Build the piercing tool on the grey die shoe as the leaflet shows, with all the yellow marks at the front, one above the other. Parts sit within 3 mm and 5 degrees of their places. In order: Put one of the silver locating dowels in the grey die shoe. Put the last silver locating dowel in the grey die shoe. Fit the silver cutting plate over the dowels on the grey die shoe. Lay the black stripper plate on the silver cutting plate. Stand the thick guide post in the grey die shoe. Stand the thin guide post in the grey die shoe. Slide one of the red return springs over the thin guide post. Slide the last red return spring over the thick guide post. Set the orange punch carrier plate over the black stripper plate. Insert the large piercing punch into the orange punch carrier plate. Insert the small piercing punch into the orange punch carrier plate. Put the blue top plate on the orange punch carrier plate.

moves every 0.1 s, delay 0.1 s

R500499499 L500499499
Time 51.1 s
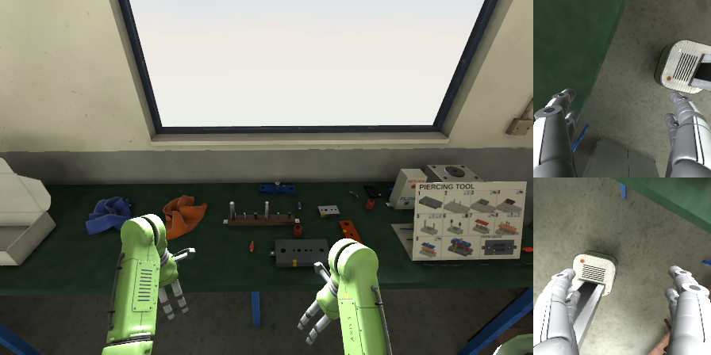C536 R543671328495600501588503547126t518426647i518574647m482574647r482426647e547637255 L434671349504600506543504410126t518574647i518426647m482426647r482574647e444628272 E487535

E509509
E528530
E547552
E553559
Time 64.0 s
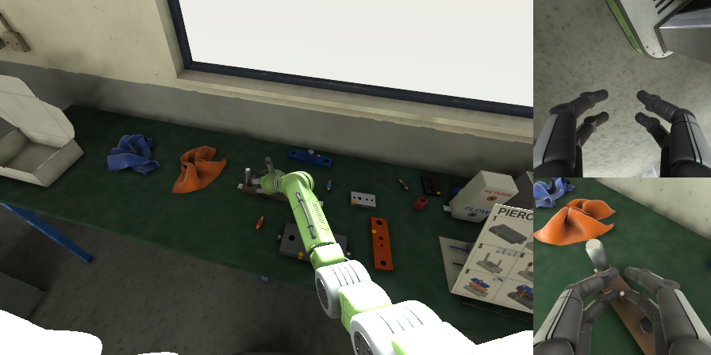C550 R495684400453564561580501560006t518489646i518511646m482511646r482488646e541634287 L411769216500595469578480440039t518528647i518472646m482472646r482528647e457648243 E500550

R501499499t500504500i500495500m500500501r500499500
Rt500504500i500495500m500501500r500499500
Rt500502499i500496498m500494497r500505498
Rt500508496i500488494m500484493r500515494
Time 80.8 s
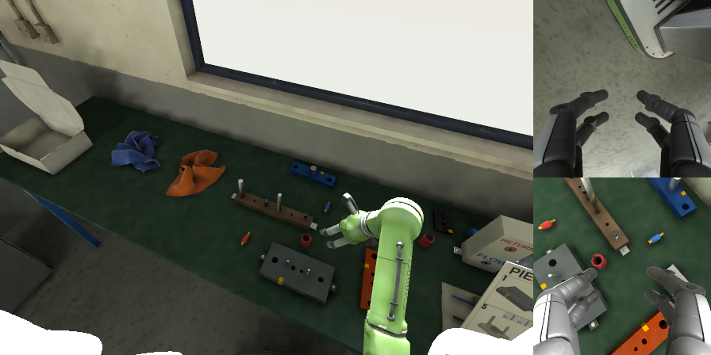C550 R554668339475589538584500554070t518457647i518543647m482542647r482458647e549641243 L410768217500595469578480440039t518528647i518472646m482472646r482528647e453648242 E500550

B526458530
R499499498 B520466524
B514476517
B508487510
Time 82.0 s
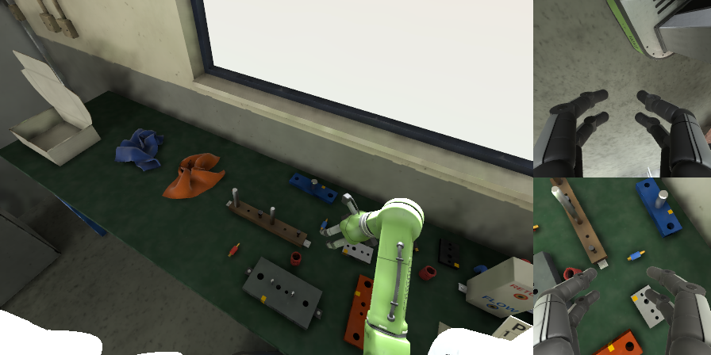C550 R555668338476589538584500554070t518457647i518543647m482542647r482458647e552641245 L410768217500595469578480440039t518528647i518472646m482472646r482528647e456648243 E500550

R509508498495492494500
R513511498493489492500
R516513498492488492500
R517514498492488492500
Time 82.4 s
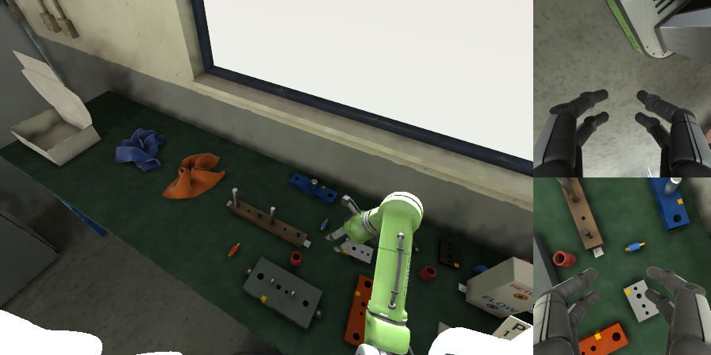C550 R560672338480594528576497565070t518457647i518543647m482542647r482458647e554640250 L411768217500595469578480440039t518528647i518472646m482472646r482528647e457648243 E500550

R517514498492488492500
R517514498492488491500
R516513497493488491500
R515513497493488492500
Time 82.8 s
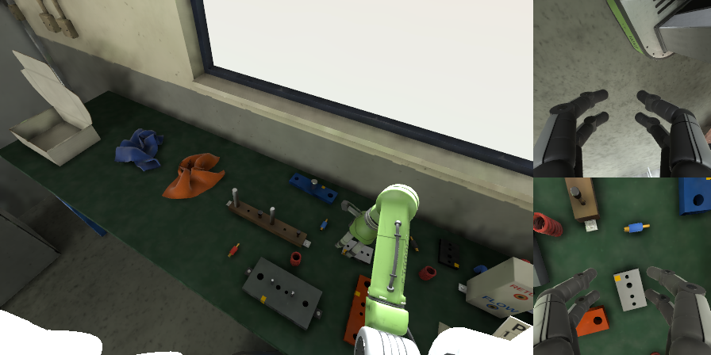C550 R568679337488598513562498578070t518457647i518543647m482542647r482458647e555639257 L410768217500595469578480440039t518528647i518472646m482472646r482528647e457648243 E500550

R516514497493488492500
R516514498493489492500
R515514498495492494500
R514512498497495497500
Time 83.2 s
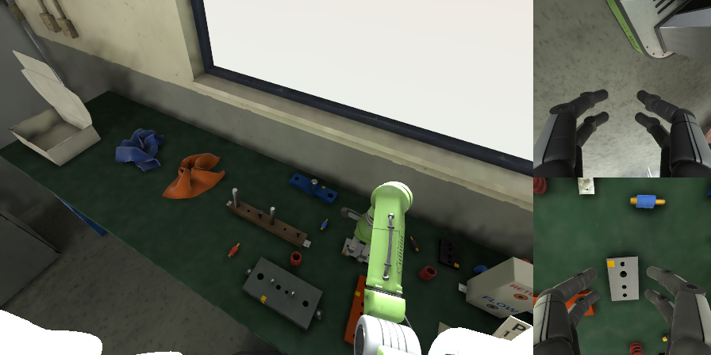C550 R575685336498600501548500588070t518457647i518543647m482542647r482458647e557639262 L411768217500595469578480440039t518528647i518472646m482472646r482528647e457648243 E500550

R509507498
R503502498500500499500
hold
hold
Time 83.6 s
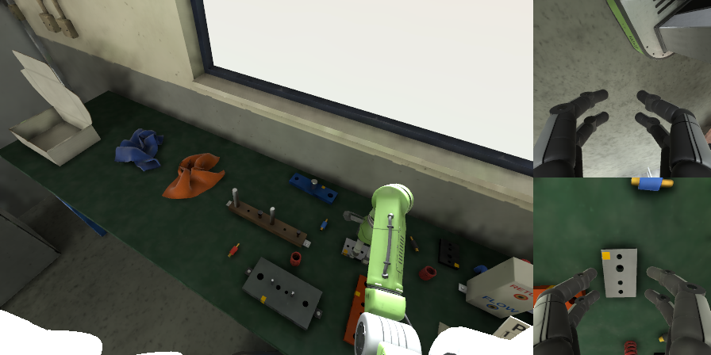C550 R578688335500600499545501589070t518457647i518543647m482542647r482458647e557640263 L410768217500595469578480440039t518528647i518472646m482472646r482528647e457648243 E500550

hold
hold
R500499499
R499499498
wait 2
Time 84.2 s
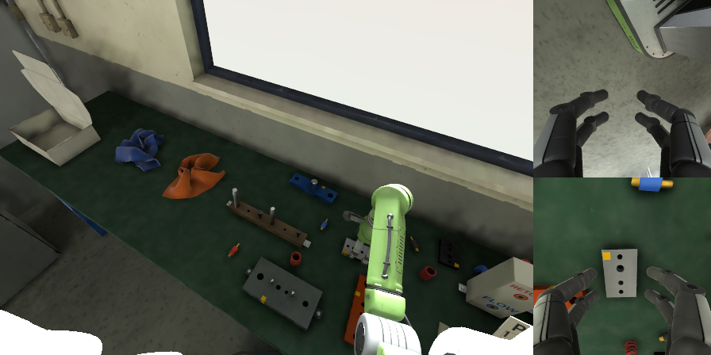C550 R578688335500600499546501589070t518457647i518543647m482542647r482458647e557640263 L410768217500595469578480440039t518528647i518472646m482472646r482528647e457648243 E500550

hold
R500505499
R499511499
R499514499
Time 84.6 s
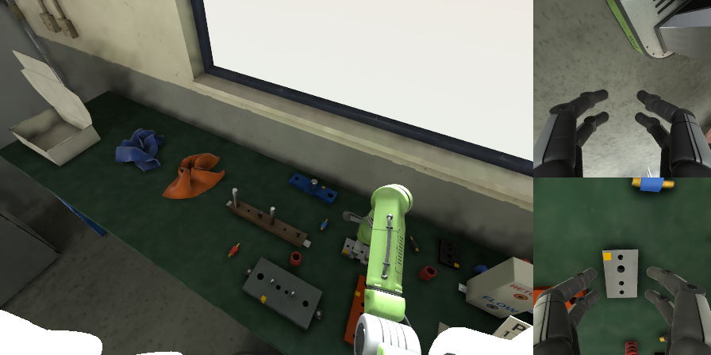C550 R578688335500600499546501589070t518457647i518543647m482542647r482458647e557640262 L411768217500595469578480440039t518528647i518472646m482472646r482528647e457648243 E500550

R499513499501499500500
R499511499
R500508499
hold
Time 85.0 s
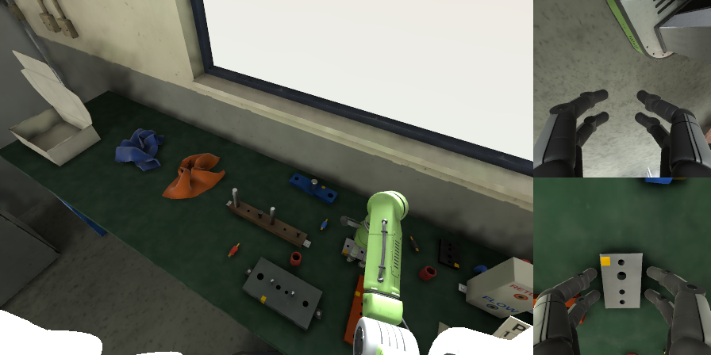C550 R577694335500600500545500589070t518457647i518543647m482542647r482458647e557642261 L410768217500595469578480440039t518528647i518472646m482472646r482528647e457648243 E500550

hold
hold
Rt500506500i500495500m500495500r500506500
Rt500511500i500489500m500489500r500511500
Rt500511500i500488500r500511500
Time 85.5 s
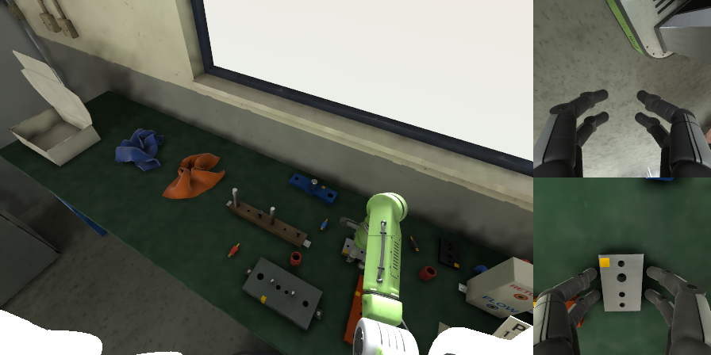C550 R577695335500600500545500589069t518458647i518543647m482542647r482458647e557642261 L410768217500595469578480440039t518528647i518472646m482472646r482528647e457648243 E500550

Rt500513498i500481497m500481497r500519497
Rt500530489i500459483m500458483r500542483
R500500500t500545477i500441464m500441463r500559463
Rt500542480i500444467m500443466r500557466
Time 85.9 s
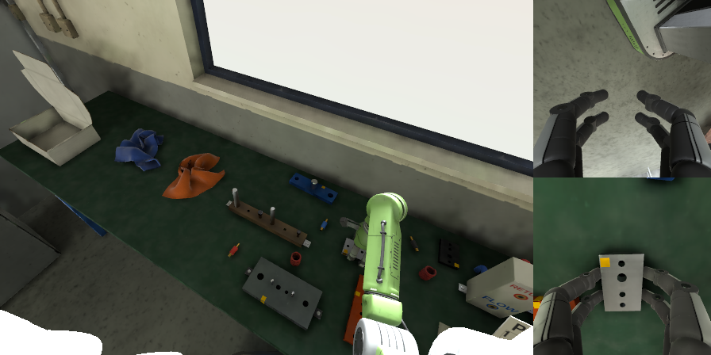C550 R577695335500600500545500589050t518467646i518533647m482533647r482467646e557642261 L410768217500595469578480440039t518528647i518472646m482472646r482528647e457648243 E500550

Rt500537483i500448473m500448472r500552472
Rt500533486i500452477m500452477r500547477
Rt500531488i500456480m500455480r500544480
Rt500529490i500458482m500457482r500542482
R499495499t500528490i500459483m500458483r500541483
R497488498
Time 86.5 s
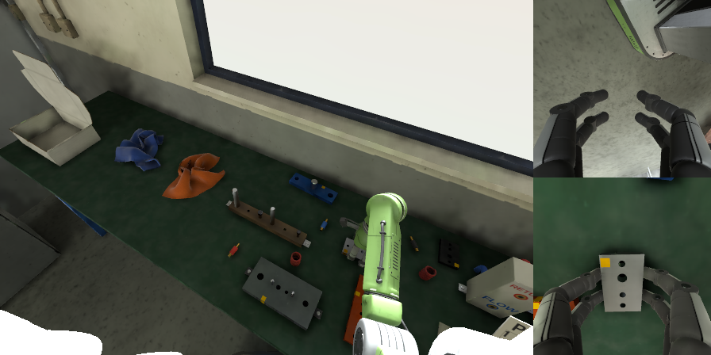C550 R577696335500600500545500589049t518468646i518533646m482533646r482468646e557642261 L410768217500595469578480440039t518528647i518472646m482472646r482528647e457648243 E500550

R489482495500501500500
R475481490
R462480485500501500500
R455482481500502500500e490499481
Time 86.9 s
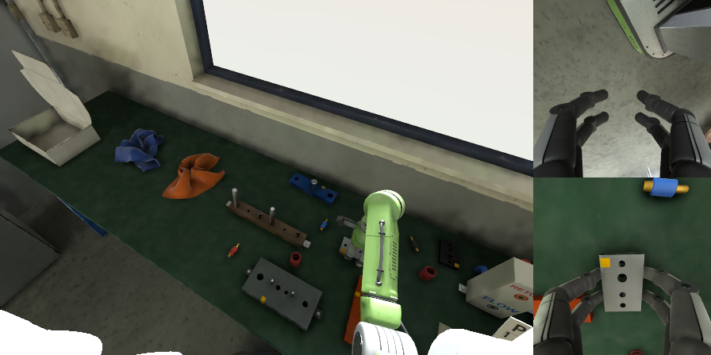C550 R572690332500600500546500589049t518468646i518533646m482533646r482468646e555641258 L410768216500595469578480440039t518528647i518472646m482472646r482528647e456648242 E500550

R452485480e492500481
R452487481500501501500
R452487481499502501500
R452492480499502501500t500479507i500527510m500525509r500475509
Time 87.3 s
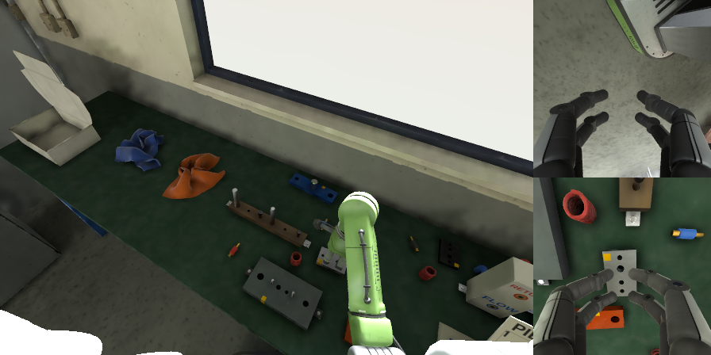C550 R552683325500600501548499588000t518490639i518504637m482506638r482494637e551640250 L411768217500595469578480440039t518528647i518472646m482472646r482528647e457648243 E500550

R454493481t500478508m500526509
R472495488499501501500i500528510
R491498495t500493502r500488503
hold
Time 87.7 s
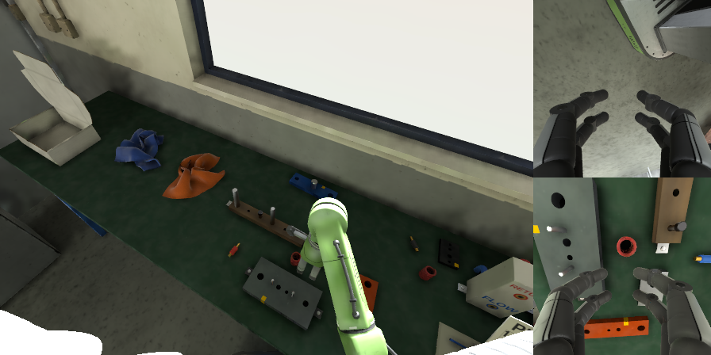C550 R535680318500600501549499587041t518470646i518527646m482527646r482473646e551638246 L411768217500595469578480440039t518528647i518472646m482472646r482528647e457648243 E500550

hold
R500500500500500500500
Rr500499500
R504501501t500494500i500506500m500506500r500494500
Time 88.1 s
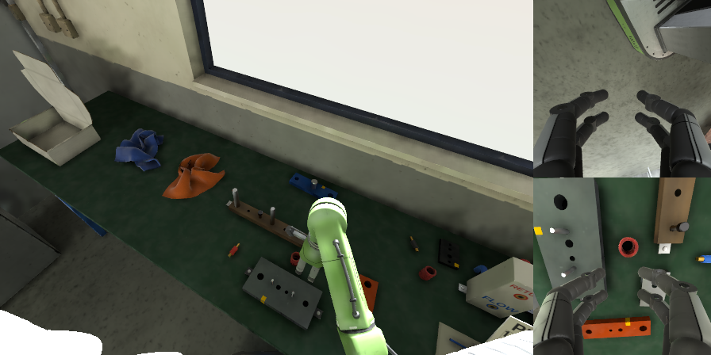C550 R534680318500600500550500587046t518469647i518531646m482531646r482470647e551638246 L411768217500595469578480440039t518528647i518472646m482472646r482528647e457648243 E500550

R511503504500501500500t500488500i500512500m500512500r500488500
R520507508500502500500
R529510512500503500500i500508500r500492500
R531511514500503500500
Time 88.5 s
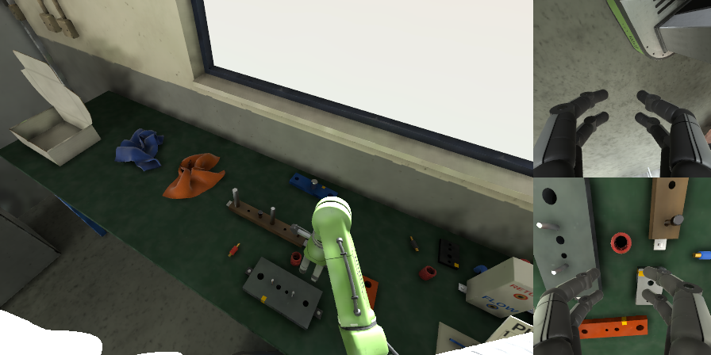C550 R539681320500600500551500586064t518459647i518539646m482540646r482461647e551638247 L411768217500595469578480440039t518528647i518472646m482472646r482528647e457648243 E500550

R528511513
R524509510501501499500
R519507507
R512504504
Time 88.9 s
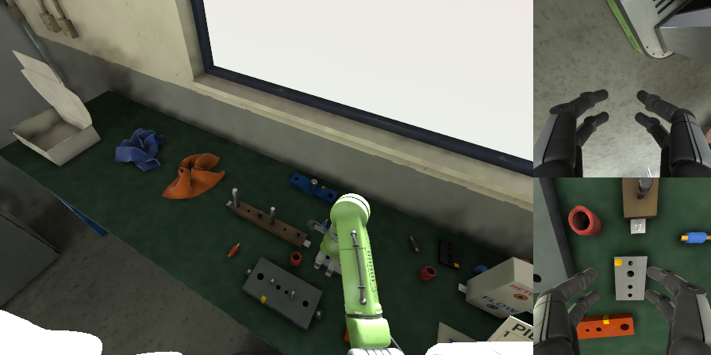C550 R551686326500600500553501584069t518457647i518543646m482542646r482457647e551640250 L410768217500595469578480440039t518528647i518472646m482472646r482528647e457648243 E500550

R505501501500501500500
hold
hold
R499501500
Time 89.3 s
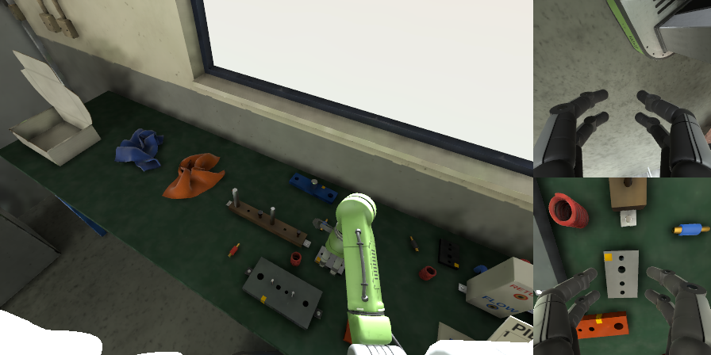C550 R554687327500600500555500584069t518457647i518543646m482542646r482457647e552640252 L411768217500595469578480440039t518528647i518472646m482472646r482528647e457648243 E500550

R499506500
R500511499500499500500
R501514499
R500514499
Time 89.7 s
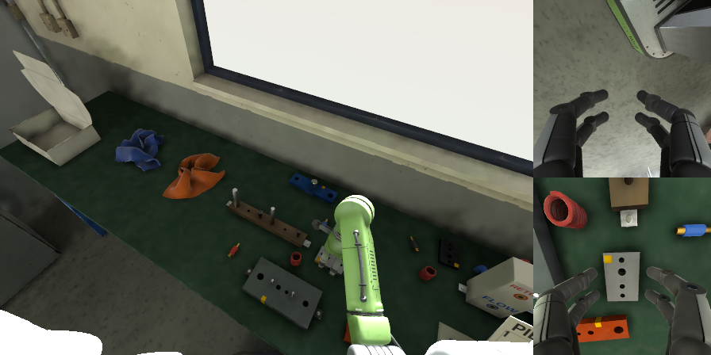C550 R554690327500600500554500584069t518457647i518543646m482543646r482457647e552641251 L411768217500595469578480440039t518528647i518472646m482472646r482528647e457648243 E500550

R500511499
R500508499
hold
R500501500
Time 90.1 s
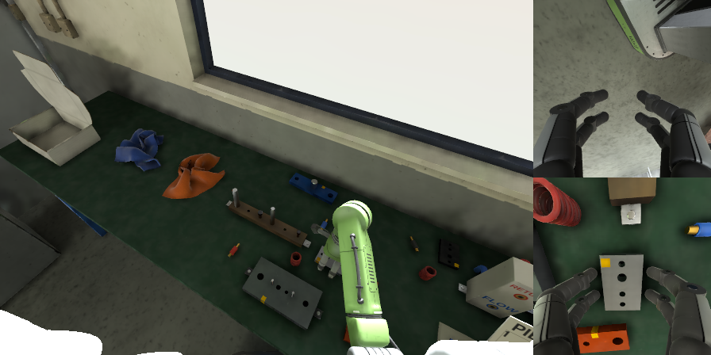C550 R554695327500600500554500584069t518457647i518543646m482543646r482457647e552642251 L411768217500595469578480440039t518528647i518472646m482472646r482528647e457648243 E500550

hold
Rt500506500i500494500m500494500r500505500
Rt500511500i500489500m500489500r500511500
Rt500506499i500491499m500491499r500509499
Rt500523494i500467491m500467491r500533491
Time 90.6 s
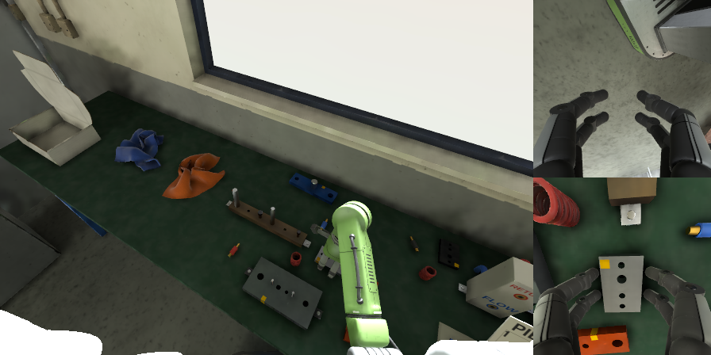C550 R554695327500600500554500584061t518462647i518539646m482538646r482461647e552642251 L411768217500595469578480440039t518528647i518472646m482472646r482528647e457648243 E500550

Rt500539484i500447474m500447474r500553474
Rt500549474i500438458m500438458r500563458
Rt500546476i500440461m500440461r500561461
Rt500543479i500444466m500444466r500557466
Rt500539482i500446470m500446470r500554470
Rt500537484i500448473m500448473r500552473
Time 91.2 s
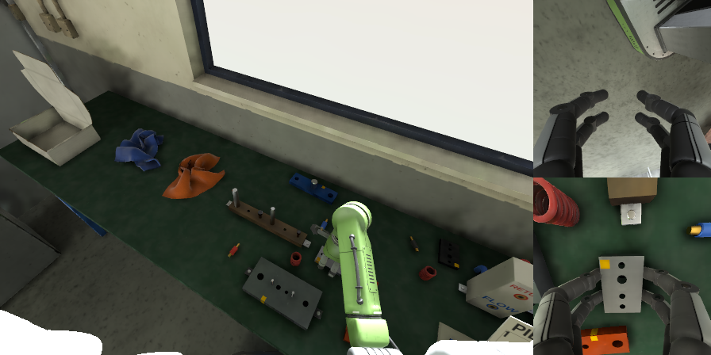C550 R554696327500600500554500584049t519468645i518532646m482532645r482467646e552642251 L411768217500595469578480440039t518528647i518472646m482472646r482528647e457648243 E500550

Rt500536485i500450475m500450475r500550475
Rt500535486i500451476m500451476r500549476
Ri500452477m500452477
R501498499t500534487r500548477
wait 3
R500490499
R497481498
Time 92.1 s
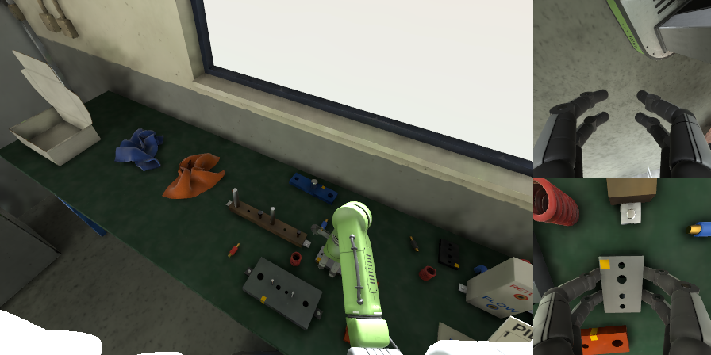C550 R554696327500600500554500584049t519468645i518532646m482532645r482467646e552642251 L410768217500595469578480440039t518528647i518472646m482472646r482528647e457648243 E500550

R488471495501499500500
R478465489
R465470484500498500500e497493493
R455479480e498496491
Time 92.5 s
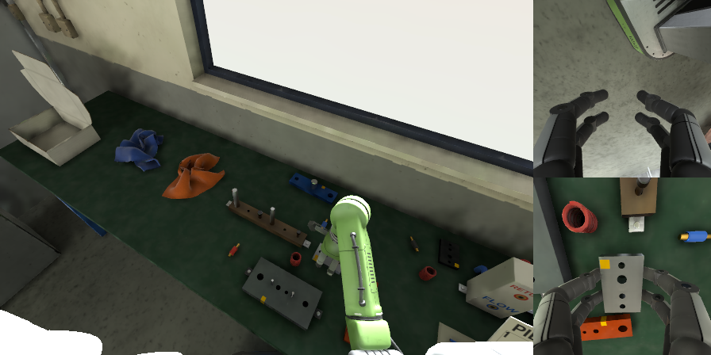C550 R549685325500600501553499585049t519468645i518532646m482532646r482467646e551639249 L410768216500595469578480440039t518528647i518472646m482472646r482528647e457648243 E500550

R452486479499498500500e498496491
R455488480e499493493 Le498499500
R464491484500499501500e500494495
R475493488e500495498
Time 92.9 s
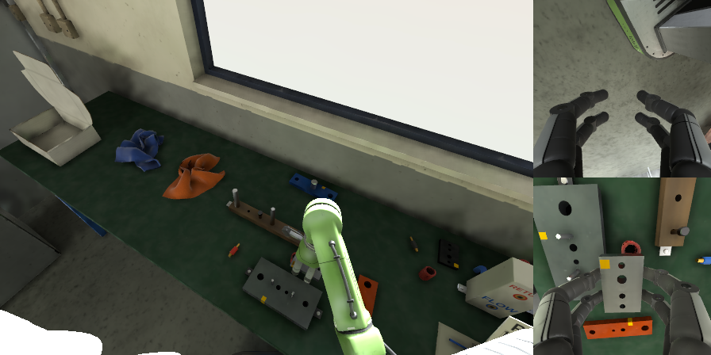C550 R530679317501600501551499586049t519468645i518532646m482532646r482467646e550638246 L411769217500595469578480440039t518528647i518472646m482472646r482528647e456648243 E500550

R487496493e500496500 Le503503500
hold
hold
hold
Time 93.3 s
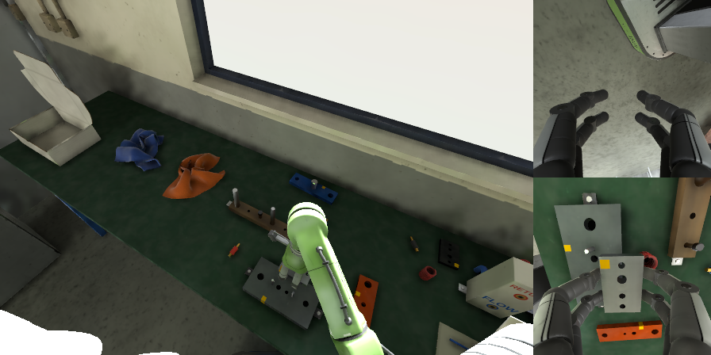C550 R523677314500600501550499586049t519468645i518532646m482532646r482467646e551636245 L411768217501595469578480440039t518528647i518472646m482472646r482528647e457648243 E500550

hold
hold
hold
R500499499
hold
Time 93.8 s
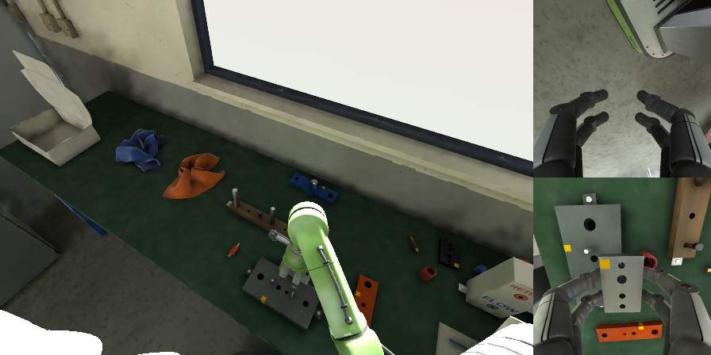C550 R523677314500600500550500586049t519468645i518532646m482532646r482467646e550636245 L411768217500595469578480440039t518528647i518472646m482472646r482528647e457648243 E500550

hold
hold
R494499493
R487501486499500500500
R483502481
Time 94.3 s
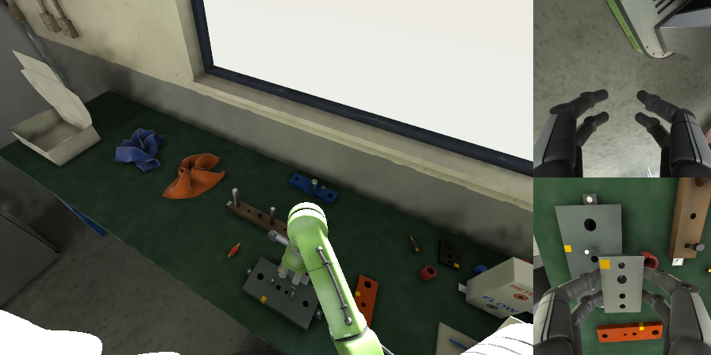C550 R522678313500600500550500586049t519468645i518532646m482532646r482467646e551636244 L411768217500595469578480440039t518528647i518472646m482472646r482528647e457648243 E500550

R482501480499499500500
R485502483
R489503489
R494504494500500500500
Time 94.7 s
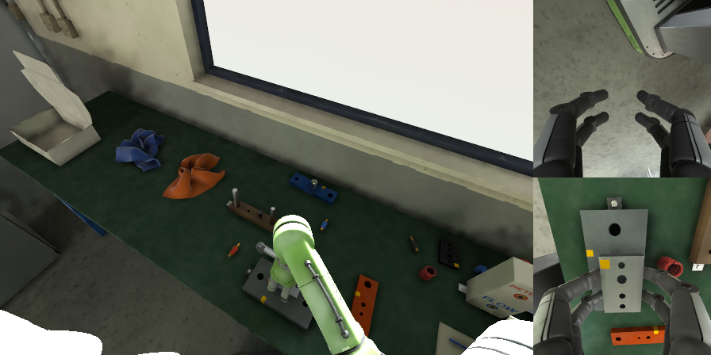C550 R515679305500600499549501587049t519468645i518532646m482532646r482467646e552636241 L411768217500595469578480440039t518528647i518472646m482472646r482528647e457648243 E500550

R499504498
R500504499
R501504499
R501502499
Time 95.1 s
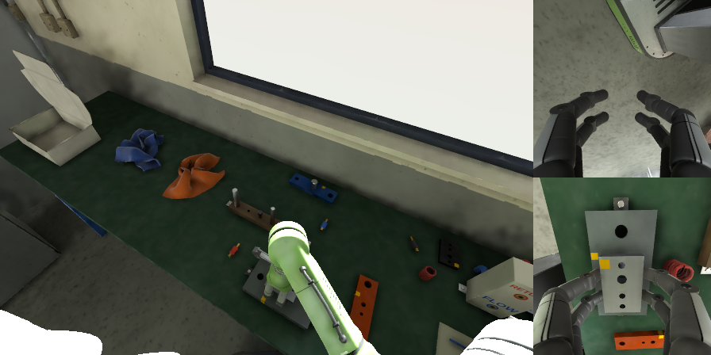C550 R513682304500600499549501587049t519468645i518532646m482532646r482467646e552637240 L411768217500595469578480440039t518528647i518472646m482472646r482528647e457648243 E500550

hold
hold
R500506500
R500514500
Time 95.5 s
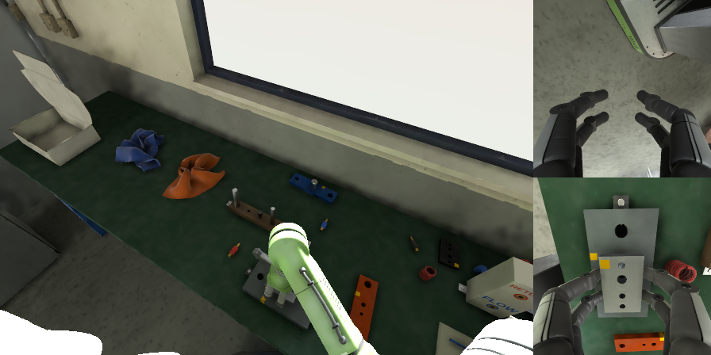C550 R513683304500600499549501587049t519468645i518532646m482532646r482467646e553637240 L411768217500595469578480440039t518528647i518472646m482472646r482528647e457648243 E500550

R501514500
R501511499t500526492i500462486m500462486r500538486
R500506499t500509498i500486497m500486497r500514497
Rt500499500i500500501m500500501r500500501
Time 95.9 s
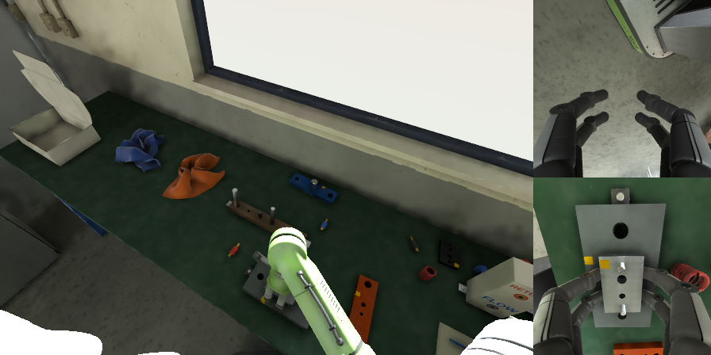C550 R513689304500600499549501587049t519468646i518533646m482532646r482467646e553639240 L411768217500595469578480440039t518528647i518472646m482472646r482528647e457648243 E500550

Rt500499500i500501500m500501500r500499500
Rt500499500i500501500m500501500r500499500
Rt500499500i500502500m500501500r500499500
Rt500495500i500505500m500505500r500495500
Rt500491500i500509500m500509500r500491500
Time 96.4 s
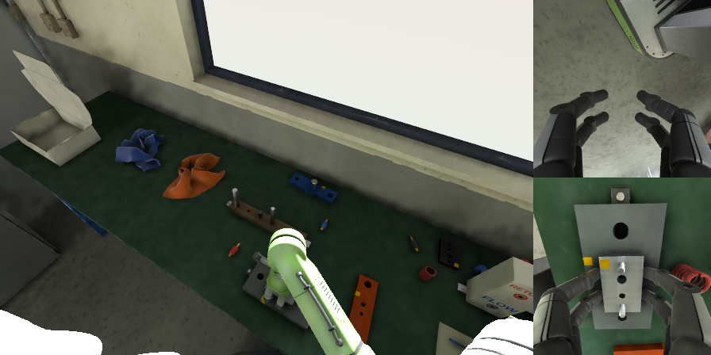C550 R513689304500600499549500587054t519465646i518535646m482535646r482464646e553639240 L411768217500595469578480440039t518528647i518472646m482472646r482528647e457648243 E500550

Rt500493501i500510501m500510500r500490500
Ri500510501m500510500r500491500
Rr500496500
Ri500506500m500501500r500501500
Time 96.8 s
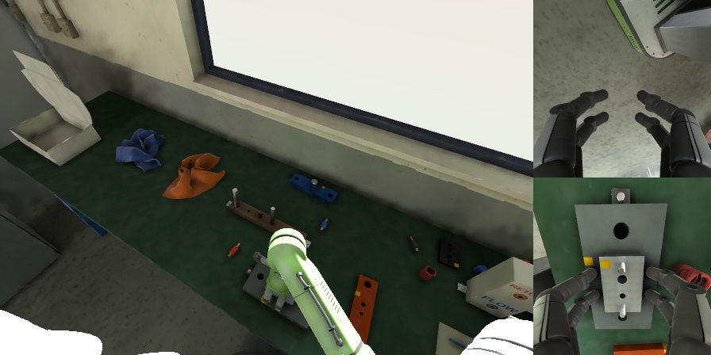C550 R513689304500600499549500587070t519457647i518542646m482544646r482455647e553639240 L411768217500595469578480440039t518528647i518472646m482472646r482528647e457648243 E500550

R501499500m500497500r500503500
R503491501500501500500
R506481503501503500500i500499500
R516472510504507501500i500496500
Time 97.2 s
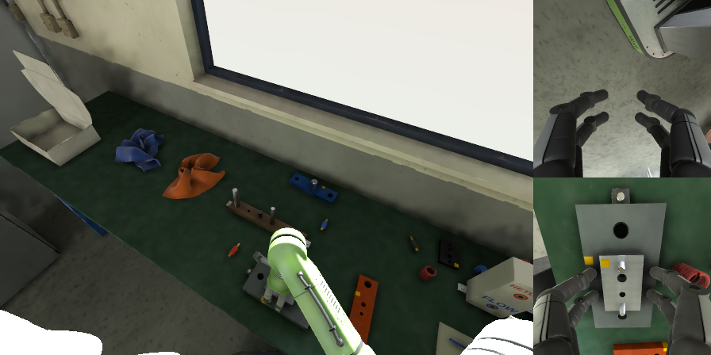C550 R513688304500600499550500587075t519457647i518548646m482544646r482456646e553639240 L411768217500595469578480440039t518528647i518472646m482472646r482528647e457648243 E500550

R527468517508510502500e501496494
R534465521510513503500e501498494
R536464522510514503500i500498500e499497496
R537464523510514502500e497497499
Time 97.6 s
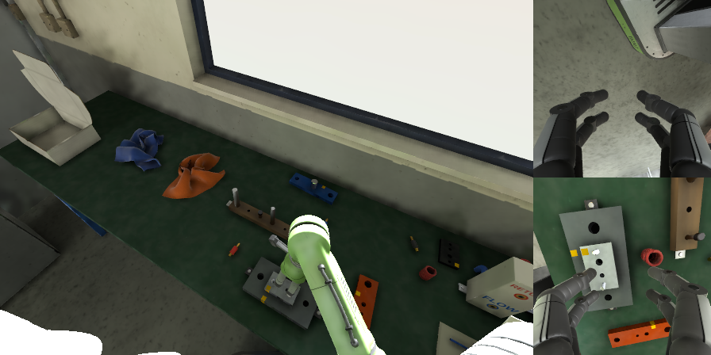C550 R523674311498599510562494578072t519457647i518544646m482544646r482457647e554636238 L411768217500595469578480440039t518528647i518472646m482472646r482528647e458648243 E500550

R536464523511514502500
R536464523511514502500
R536465523510514501500
R539469522509515501500
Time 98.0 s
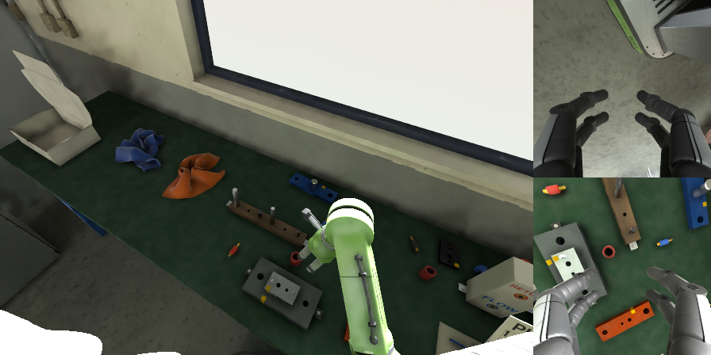C550 R539658321497597526577486562071t519457647i518543646m482544646r482457647e552635238 L411768217500595469578480440039t518528647i518472646m482472646r482528647e457648243 E500550

R543475520508515501500
R548482518506515500500e501500516
R552489515504515499500e503502519 Le498498500
R553496513502515499500e506502520
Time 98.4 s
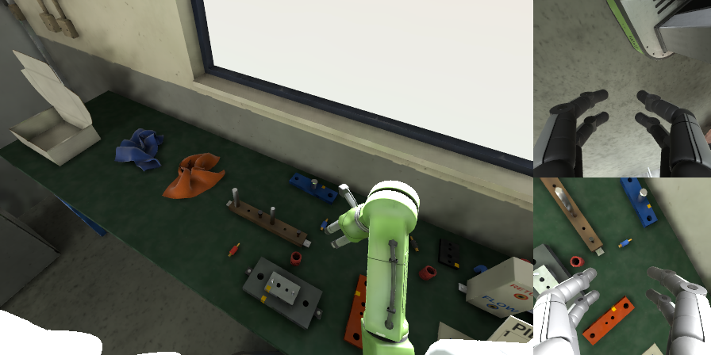C550 R558647331502593537589482542071t519457647i518543646m482544646r482457647e552633245 L411768217500595469578480440039t518528647i518472646m482472646r482528647e458648243 E500550

R554499512501515499500
R554500511500515499500
R555500511500514499500
R555502511500514499500
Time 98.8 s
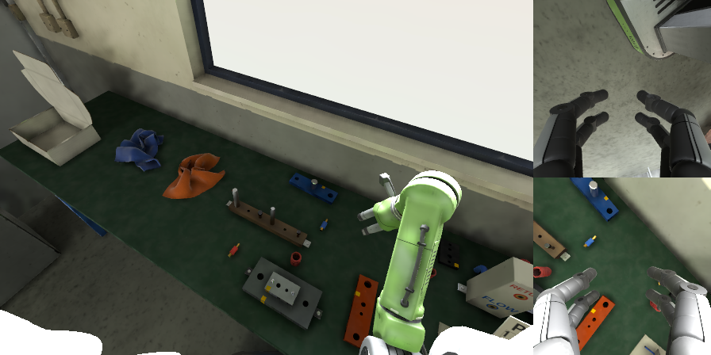C550 R581646336510593536596481521071t519457647i518543646m482544646r482457647e555633253 L411768217500595469578480440039t518528647i518472646m482472646r482528647e457648243 E500550

R554505509499515500500
R553512506497515502500e520498521
R551520503496515504500e522499519
R547528499495515505500e522499516
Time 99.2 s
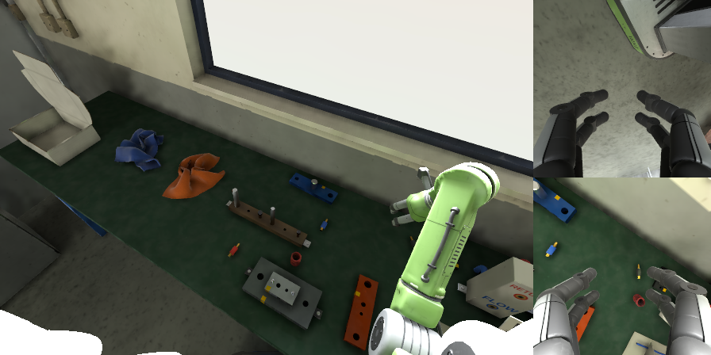C550 R605649340516594531599483500071t519457647i518543646m482544646r482457647e563631263 L411768217500595469578480440039t518528647i518472646m482472646r482528647e457648243 E500550

R545533495493515506500e522499515 Le497498500
R542536493492515506500
R541537493492514507500
R540538493492514507500
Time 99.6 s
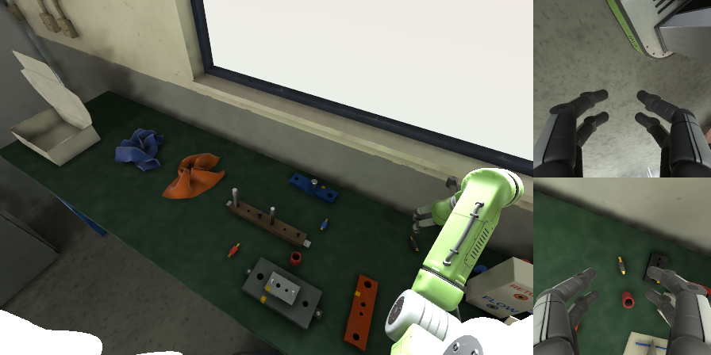C550 R625662338512598518597492479071t519457647i518543646m482544646r482457647e573630270 L410768217500595469578480440039t518528647i518472646m482472646r482528647e456648243 E500550

R540537493492514507500
R539536493492513507500
R537534493493512506500
R529527494496508503500
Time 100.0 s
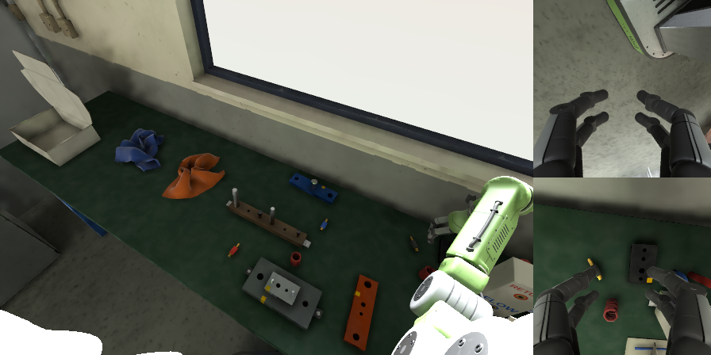C550 R643679334502600504592500460071t519457647i518543646m482544646r482457647e587624278 L410768217500595469578480440039t518528647i518472646m482472646r482528647e457648243 E500550

R520519496
R509509498
R501502498500500499500
hold
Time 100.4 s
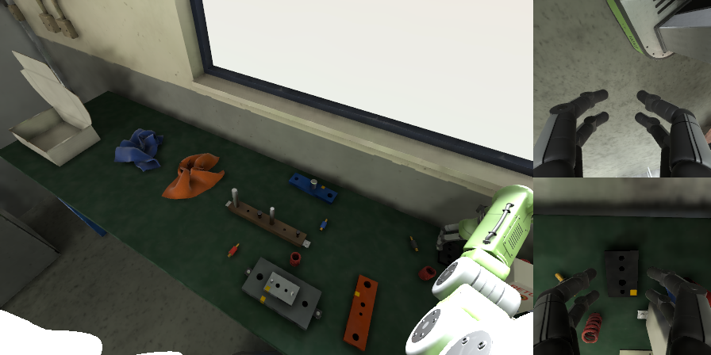C550 R652688333499600500589501454071t519457647i518543646m482544646r482457647e595620281 L410768216500595469578480440039t518528647i518472646m482472646r482528647e456648243 E500550

R498499500
hold
hold
hold
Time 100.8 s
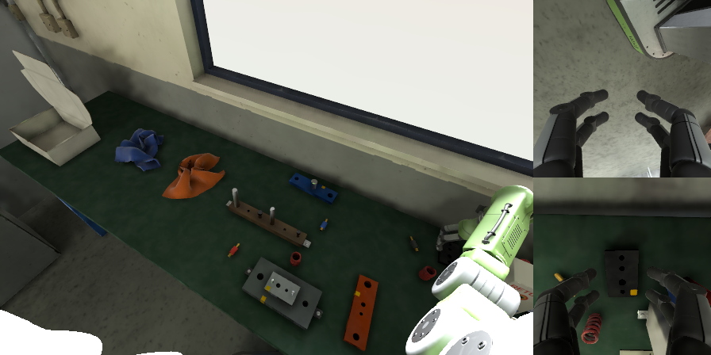C550 R652688333500600500589500454071t519457647i518543646m482544646r482457647e595620281 L410768217500595469578480440039t518528647i518472646m482472646r482528647e457648243 E500550

R498498500
hold
hold
hold
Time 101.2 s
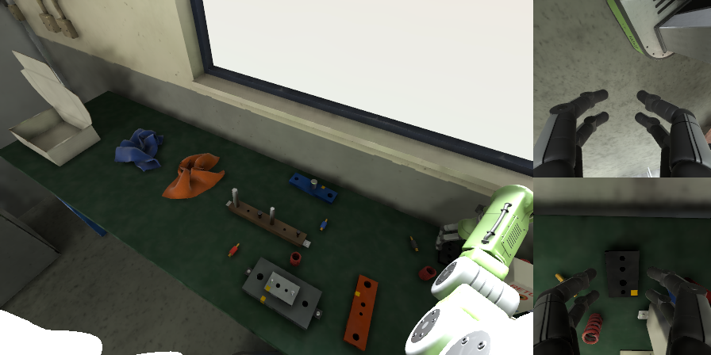C550 R652688333500600500589500454071t519457647i518543646m482544646r482457647e595620281 L410768217500595469578480440039t518528647i518472646m482472646r482528647e456648243 E500550

R500505498
R500511498
R499514498
R499513499
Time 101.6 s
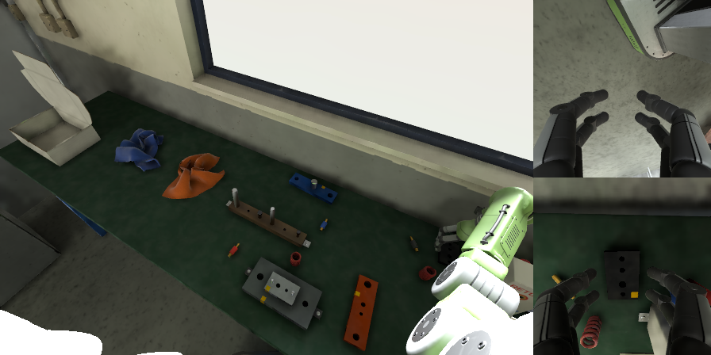C550 R652690333499600500589501454071t519457647i518543646m482544646r482457647e595620282 L410768217500595469578480440039t518528647i518472646m482472646r482528647e456648243 E500550

R499511498
R500507499
R499503499
R499500499
